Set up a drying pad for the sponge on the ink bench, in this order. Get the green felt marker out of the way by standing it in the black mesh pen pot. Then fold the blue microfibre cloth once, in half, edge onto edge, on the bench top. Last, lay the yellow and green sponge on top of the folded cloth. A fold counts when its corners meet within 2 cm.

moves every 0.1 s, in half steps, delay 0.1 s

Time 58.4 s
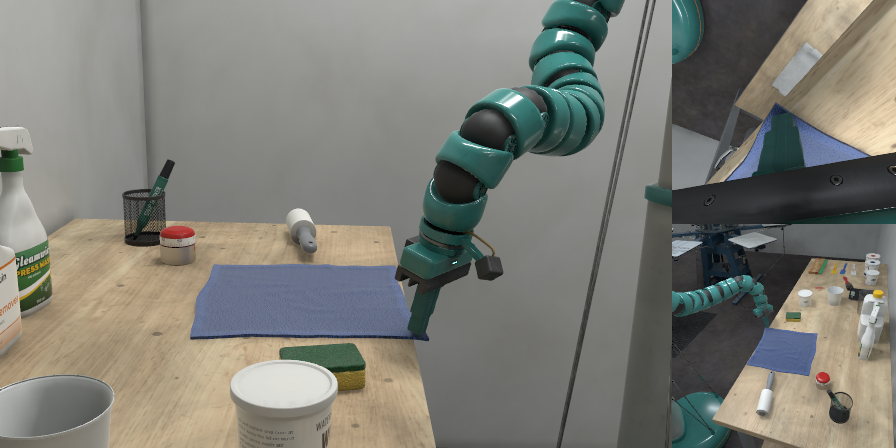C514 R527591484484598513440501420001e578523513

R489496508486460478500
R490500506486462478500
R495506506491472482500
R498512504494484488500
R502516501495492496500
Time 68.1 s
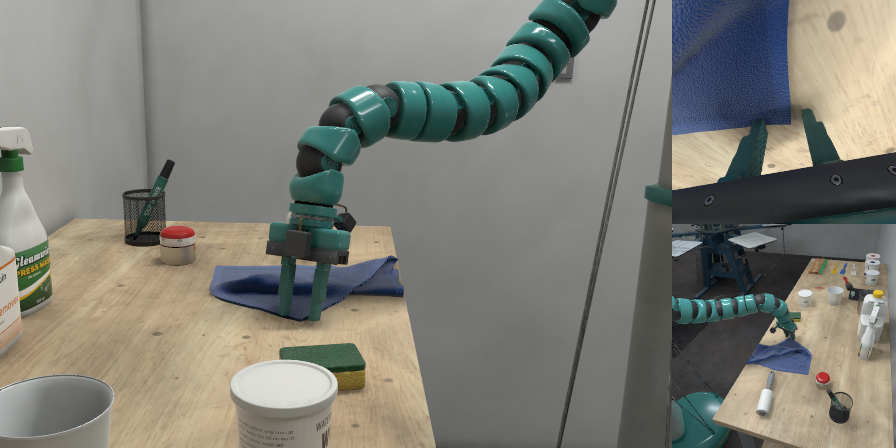C514 R487593497489597477591500459038e541523540

R504502502498500499500
hold
hold
hold
hold
R500476509500512500500
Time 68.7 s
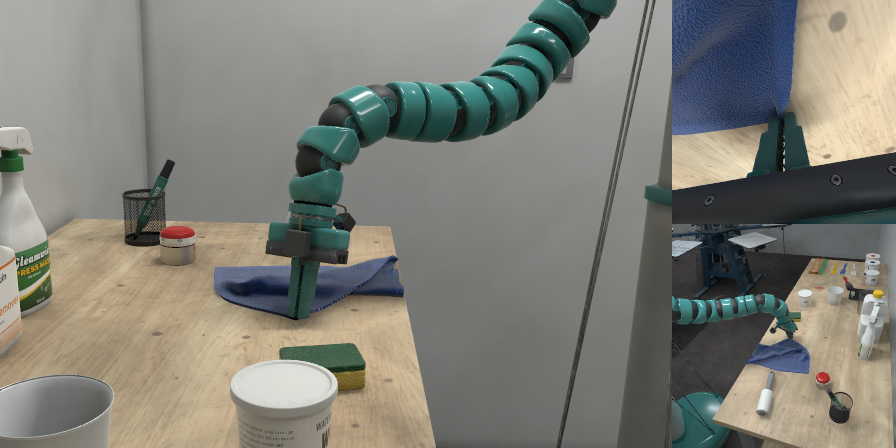C514 R487593497489596476591500459004e542523540

R494450522500526500500
R486428538500536500500
R474420554502544501500
R465426568503544499500
R456440577501542498500
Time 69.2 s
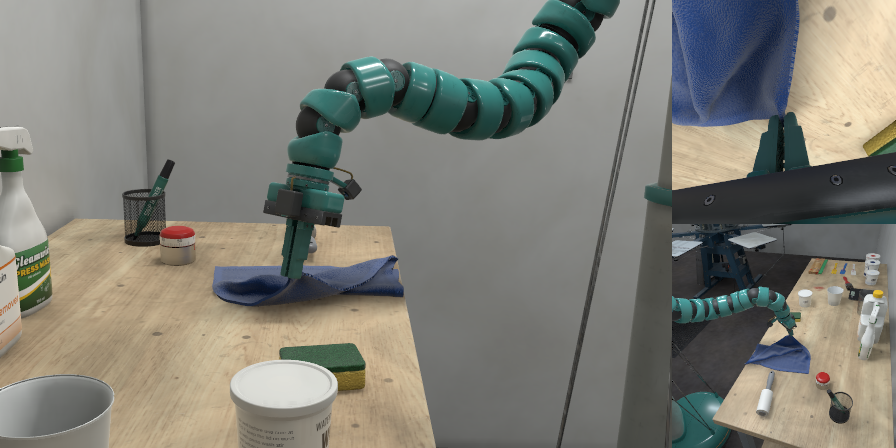C514 R480576510482596481572500430004e545519538

R448456584500540500500
R444470588502540501500
R444486588502540501500
R444500588500540500500
R444516584500540500500
